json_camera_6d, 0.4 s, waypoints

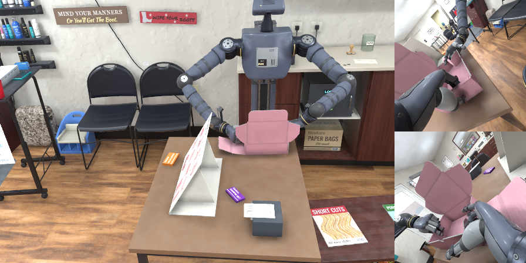R 281 10 1894, 99 8 -11, -14 51 -85, 72, tips 15 -13 123, 15 105 124, 5 43 74, -10 40 66, -21 39 60. L 462 42 1867, -13 87 48, 99 15 -2, 5, tips 16 -39 123, 23 -60 124, 6 -60 123, -10 -44 56, -22 -42 51. Base. Camera 1828, -6 -87 -49
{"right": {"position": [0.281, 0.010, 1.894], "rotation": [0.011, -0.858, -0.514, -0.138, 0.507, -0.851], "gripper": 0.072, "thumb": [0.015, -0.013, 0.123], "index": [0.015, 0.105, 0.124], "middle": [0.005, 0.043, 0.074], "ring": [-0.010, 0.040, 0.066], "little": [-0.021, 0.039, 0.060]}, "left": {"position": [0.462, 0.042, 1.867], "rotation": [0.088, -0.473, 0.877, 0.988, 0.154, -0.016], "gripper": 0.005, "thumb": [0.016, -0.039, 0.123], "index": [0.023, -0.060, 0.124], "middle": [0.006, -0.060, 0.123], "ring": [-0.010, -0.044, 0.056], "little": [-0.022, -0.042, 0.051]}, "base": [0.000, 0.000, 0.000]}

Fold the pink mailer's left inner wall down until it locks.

{"right": {"position": [0.241, -0.002, 1.885], "rotation": [0.020, -0.858, -0.514, -0.129, 0.507, -0.852], "gripper": 0.072, "thumb": [0.015, -0.012, 0.123], "index": [0.015, 0.105, 0.124], "middle": [0.006, 0.043, 0.074], "ring": [-0.010, 0.040, 0.066], "little": [-0.021, 0.039, 0.059]}, "left": {"position": [0.464, 0.054, 1.877], "rotation": [0.084, -0.508, 0.857, 0.990, 0.142, -0.012], "gripper": 0.000, "thumb": [0.016, -0.054, 0.118], "index": [0.022, -0.056, 0.123], "middle": [0.006, -0.057, 0.122], "ring": [-0.010, -0.043, 0.056], "little": [-0.022, -0.042, 0.051]}, "base": [0.000, 0.000, 0.000]}
